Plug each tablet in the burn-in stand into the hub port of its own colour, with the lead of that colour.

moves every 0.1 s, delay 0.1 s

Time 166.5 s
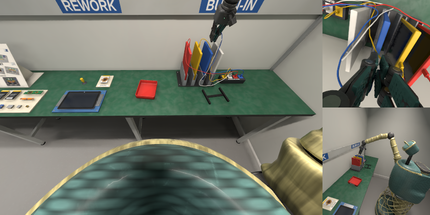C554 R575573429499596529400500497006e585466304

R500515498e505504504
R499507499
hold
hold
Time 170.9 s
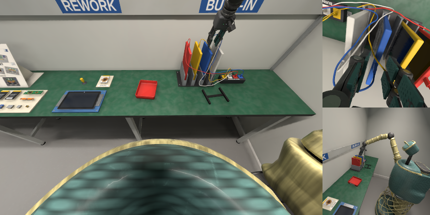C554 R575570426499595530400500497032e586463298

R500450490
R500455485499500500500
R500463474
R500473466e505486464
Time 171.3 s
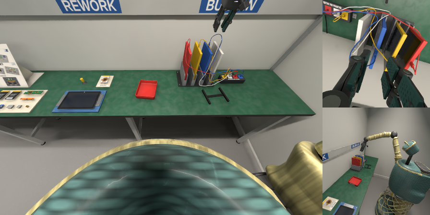C554 R576550419499595530400500497032e586457286

R500483465e506488466
R500491471e503491472
R500496480e502495480
R500498488
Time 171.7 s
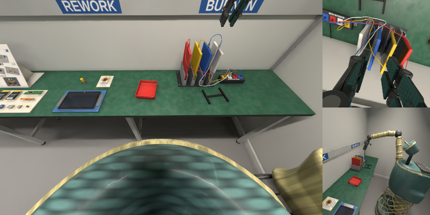C554 R576543406499595530400500497032e588453273

R500499495
hold
hold
R499500500
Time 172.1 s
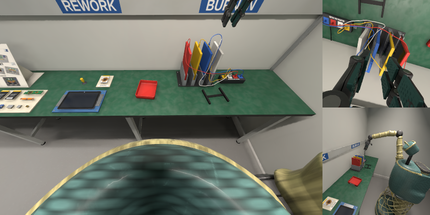C554 R576542403499596530400500497032e588453272

hold
hold
hold
hold
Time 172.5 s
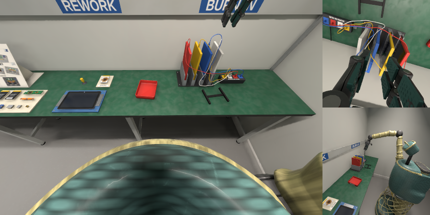C554 R576542403499596529400500497032e588452272

hold
hold
hold
hold
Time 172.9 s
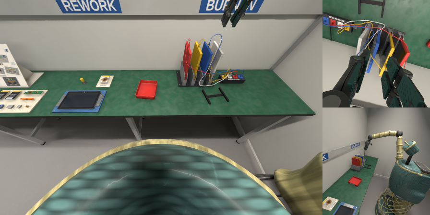C554 R576542403499596529400500497032e588452272

done
